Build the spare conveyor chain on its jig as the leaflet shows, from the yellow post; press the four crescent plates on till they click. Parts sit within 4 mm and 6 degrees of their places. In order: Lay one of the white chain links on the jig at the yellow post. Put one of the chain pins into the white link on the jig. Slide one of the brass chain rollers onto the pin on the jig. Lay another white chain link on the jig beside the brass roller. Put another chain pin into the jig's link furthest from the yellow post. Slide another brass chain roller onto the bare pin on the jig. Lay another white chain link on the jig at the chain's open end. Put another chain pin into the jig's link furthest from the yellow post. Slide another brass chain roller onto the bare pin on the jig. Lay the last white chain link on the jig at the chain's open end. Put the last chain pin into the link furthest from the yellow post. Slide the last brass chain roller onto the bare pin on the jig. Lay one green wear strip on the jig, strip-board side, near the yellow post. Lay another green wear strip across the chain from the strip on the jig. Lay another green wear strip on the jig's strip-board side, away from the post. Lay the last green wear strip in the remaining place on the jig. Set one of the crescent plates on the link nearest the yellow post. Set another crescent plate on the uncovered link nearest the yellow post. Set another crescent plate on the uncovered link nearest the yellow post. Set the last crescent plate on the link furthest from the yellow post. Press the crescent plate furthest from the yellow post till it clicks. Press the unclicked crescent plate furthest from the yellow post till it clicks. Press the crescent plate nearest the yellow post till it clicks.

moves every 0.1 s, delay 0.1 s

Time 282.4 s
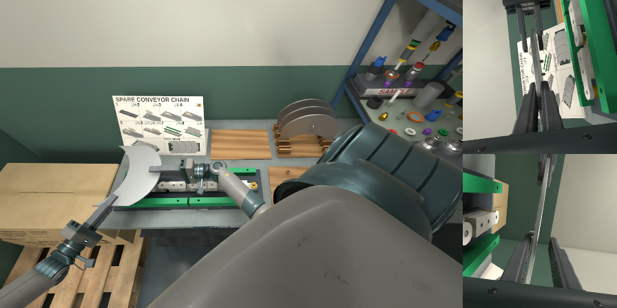C555 R421670350400500499500400500030e542655287 L393672325542502591500600498006e364606207 E457554

R543498500 L501506499
R529499500 L500517498
R515499499 L499529498503499499500
R506499500 L498537498503499500500
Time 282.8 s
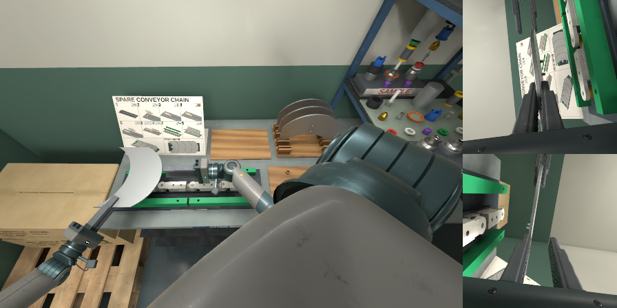C555 R434670350400500499500400500030e552655285 L392676325542501591500600498006e365608209 E457554

L498541497
L498537497503499500500
L499530497
L500519498
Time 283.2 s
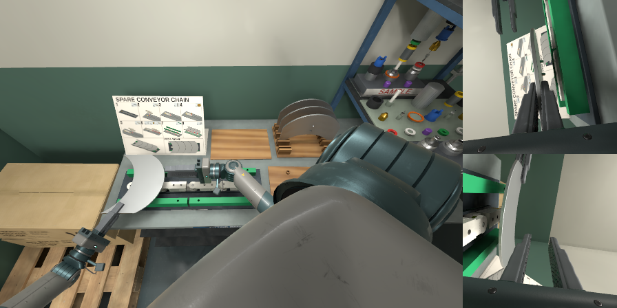C555 R435670350400500499500400500030e553655285 L391690324541501591499600499006e374618214 E457554

hold
hold
hold
hold
hold
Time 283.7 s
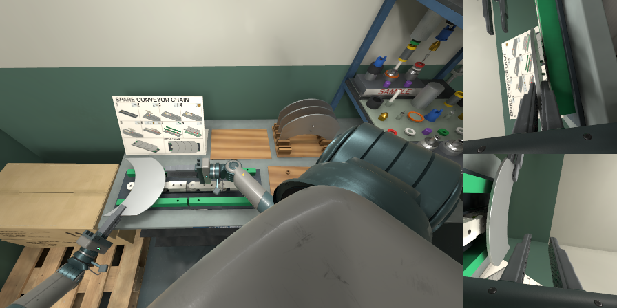C555 R435670350400500499500400500030e553655285 L391694324541502591499600499006e379622217 E457554

hold
R500499499 L502494500
hold
L501494500
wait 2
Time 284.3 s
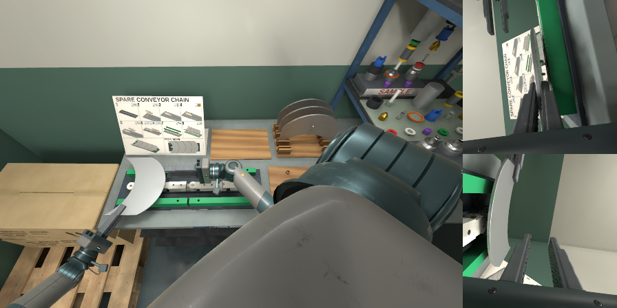C555 R434670350400500499500400500030e553655285 L391694324541502591499600499006e378622217 E457554

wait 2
L501498500504500498500
L501500500
L501502500504500497500
L501502499
